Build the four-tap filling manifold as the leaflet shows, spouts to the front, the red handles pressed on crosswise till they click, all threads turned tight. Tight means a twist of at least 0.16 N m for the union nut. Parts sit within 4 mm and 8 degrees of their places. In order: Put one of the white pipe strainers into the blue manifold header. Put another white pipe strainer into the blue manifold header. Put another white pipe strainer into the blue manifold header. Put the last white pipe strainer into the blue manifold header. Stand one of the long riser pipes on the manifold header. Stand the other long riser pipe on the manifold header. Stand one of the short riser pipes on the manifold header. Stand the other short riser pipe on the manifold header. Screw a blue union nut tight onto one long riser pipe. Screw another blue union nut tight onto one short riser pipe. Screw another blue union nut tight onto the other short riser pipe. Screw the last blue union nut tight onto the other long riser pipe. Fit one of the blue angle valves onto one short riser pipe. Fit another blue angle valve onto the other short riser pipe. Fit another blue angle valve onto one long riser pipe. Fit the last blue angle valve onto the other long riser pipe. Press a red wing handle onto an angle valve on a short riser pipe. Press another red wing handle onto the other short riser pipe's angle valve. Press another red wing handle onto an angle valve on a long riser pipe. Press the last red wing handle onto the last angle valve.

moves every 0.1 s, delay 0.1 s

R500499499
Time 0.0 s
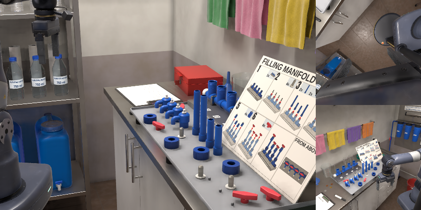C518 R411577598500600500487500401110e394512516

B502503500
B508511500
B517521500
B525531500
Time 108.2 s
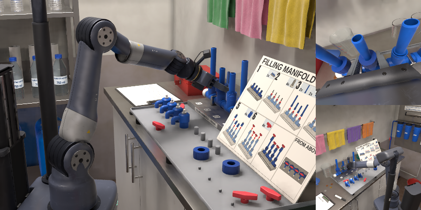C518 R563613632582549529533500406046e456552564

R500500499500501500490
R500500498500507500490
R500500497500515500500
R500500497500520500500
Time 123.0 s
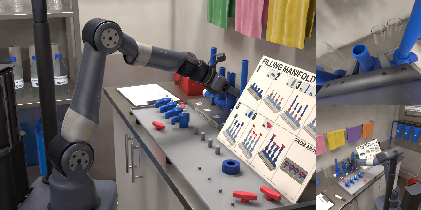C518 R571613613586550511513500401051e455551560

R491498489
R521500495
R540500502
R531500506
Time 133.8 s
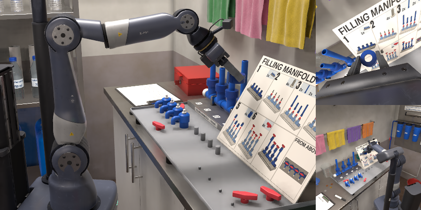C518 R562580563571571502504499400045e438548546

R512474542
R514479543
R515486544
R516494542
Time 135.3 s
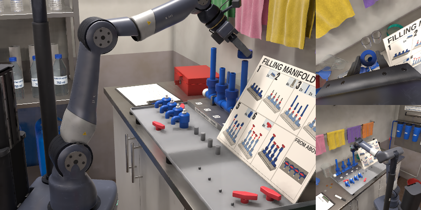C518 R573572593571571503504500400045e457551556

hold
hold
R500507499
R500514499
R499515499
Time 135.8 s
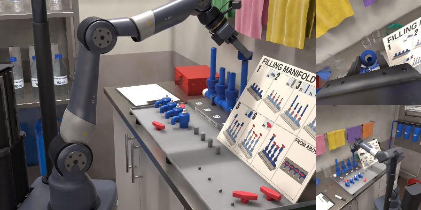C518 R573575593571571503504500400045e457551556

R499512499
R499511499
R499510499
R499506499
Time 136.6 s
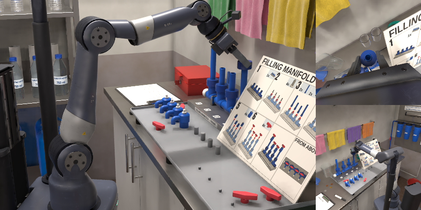C518 R573584593571571503504500400045e456551555

R500536499
R499536499
R499537499
R499534499
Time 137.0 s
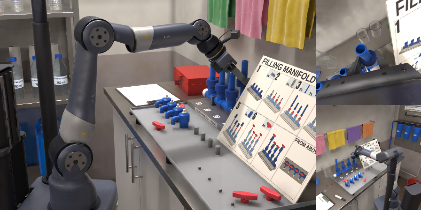C518 R573600593571570503504500400045e456551555

R500527499
R500517499
R499511499
R499507499
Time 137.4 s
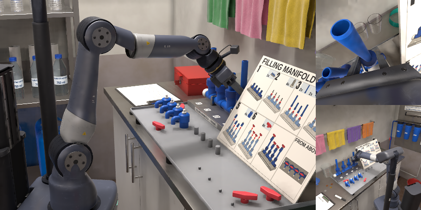C518 R573609593571571503504500400045e457551556

R499503499
hold
hold
R498504498500500493510
R496507497500501485505
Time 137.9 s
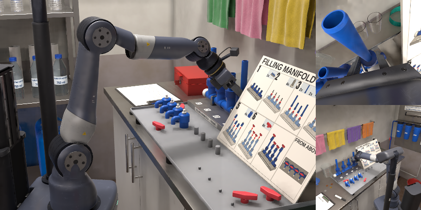C518 R573609593572570503504500400045e456551556

R494509497501501482500
R497506499501499484500
R517505498501499491500
R537501499
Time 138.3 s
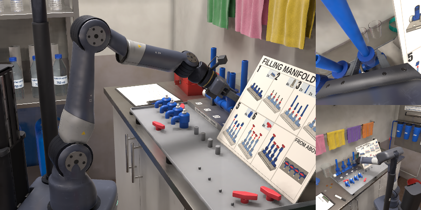C518 R573613592586551503504500400050e455550555

R532500503500500499500
R509500506
R478498505
R459497499
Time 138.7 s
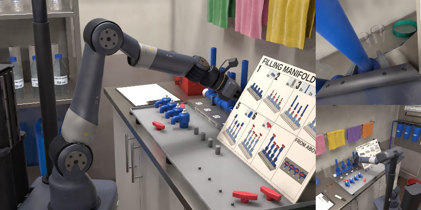C518 R582614594587550504504500400051e459552557

R467497494
R491498491
R521500493
R539500498
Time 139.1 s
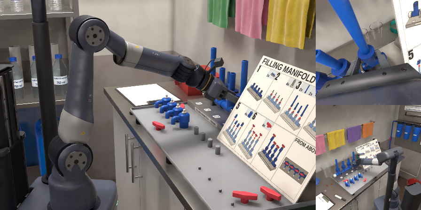C518 R573613592587549504505500400051e455550555

R531500503
R508499507
R479498506
R460498499
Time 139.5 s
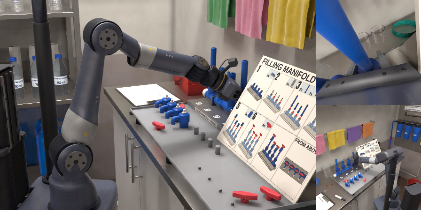C518 R581614594587550504504500400051e458552557

R467498494
R491498490
R521500493
R540500499
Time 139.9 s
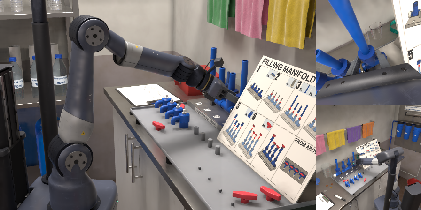C518 R573613592587549504505500400051e455550555

R531500503
R508500507
R478499505
R460498499
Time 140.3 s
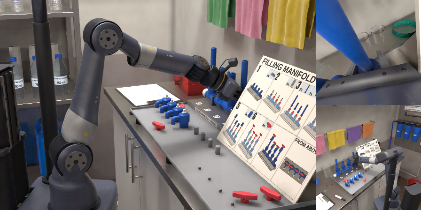C518 R582613594587550504504500400051e459552557

R467498494
R491498491
R521500493
R540500498
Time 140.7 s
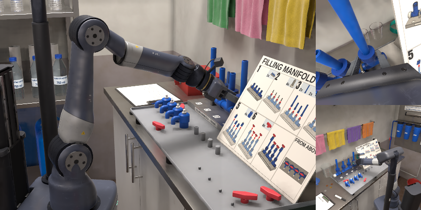C518 R573613592587549504505500400051e455550555

R531500503
R508500507
R478499506
R460498499
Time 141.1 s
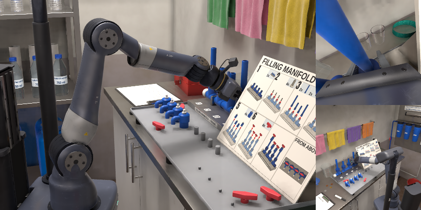C518 R581613594587550504504500400051e458552557

R467498494
R490499490
R521500493
R540500499
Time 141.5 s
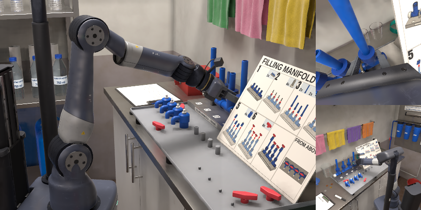C518 R572613592587549504505500400051e455550555

R532500503
R508500507
R477499505
R459499499
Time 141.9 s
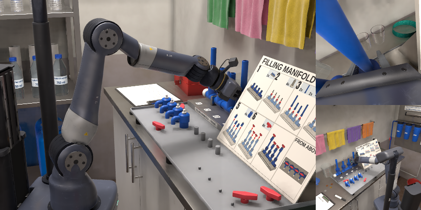C518 R581613594587550504504500400051e458552557

R468498494
R492499491
R521500493
R540500498
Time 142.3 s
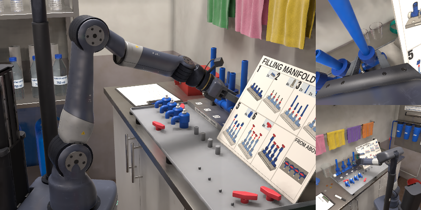C518 R572613592587549504505500400051e454550555

R532500503
R508500507
R478499506
R460499499
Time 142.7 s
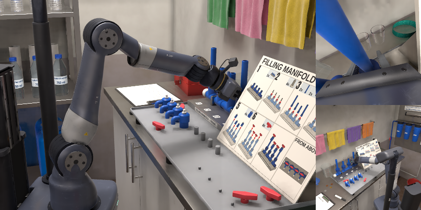C518 R581613594587550503504500400051e458552557

R468498494
R489499490
R520500493
R540500498
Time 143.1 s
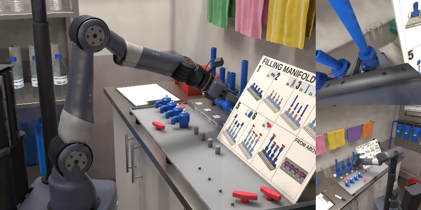C518 R572613592587549505505500400051e454550555

R534501503
R512501507
R487499506
R472498500500500500500
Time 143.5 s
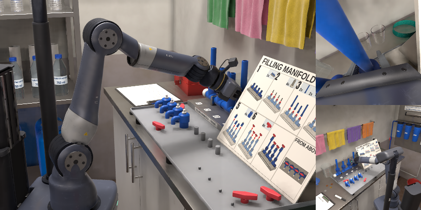C518 R582614594587550504505500400051e460552557

R476498498500494500500
R489499497500488500500
R497499497500491500500
hold
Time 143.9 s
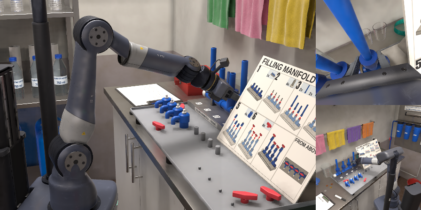C518 R575613594586550513516500401050e454550554

hold
hold
R500499499500500500460
R500499499500500500460
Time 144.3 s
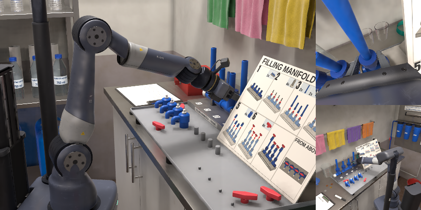C518 R575613594585550514517499401046e454550554

R499499499500500500460
R499499499500500500490
R499500498500504500490
R499500497500512500490
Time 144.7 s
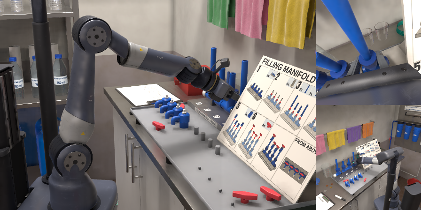C518 R575613593586550512515499401046e454550554

R500500497500518500500
R500499497500521500500
R500499497501516500500
hold
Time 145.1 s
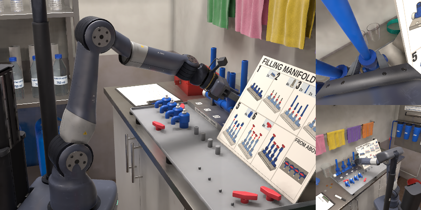C518 R575613593586550493492500400046e456551558

hold
hold
R500499498500503500510
hold
hold
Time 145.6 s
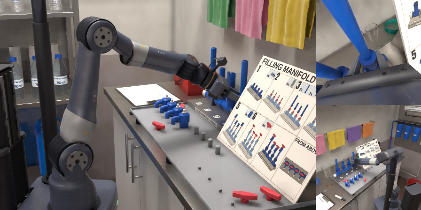C518 R575613592586550492490500400053e457551558

hold
R490494500
R475485501500499500500
R462483501500495502500
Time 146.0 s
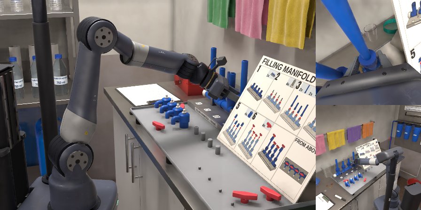C518 R572611593586550490489500401055e453550557

R454487500500492507500
R452495500500490511500
R453501502500488513500
R454506504500487514500
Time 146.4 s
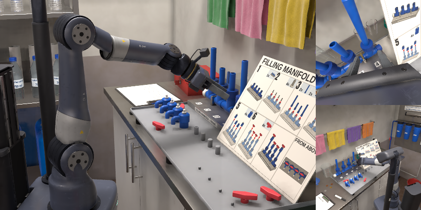C518 R553607594581559501501499400055e437548547

R456509505499488514500
R457513504498488514500
R457515503497488513500
R461516503497490512500
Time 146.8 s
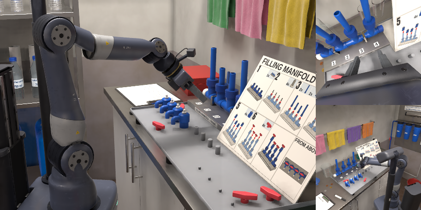C518 R534612596566574513520500402055e427548540

R469517502498492510500
R481514501499495506500
R492507500
R498502500500499501500
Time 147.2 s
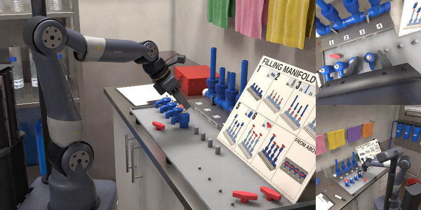C518 R522618597556581517529500404055e425548538

hold
hold
R500499499500500500492
hold
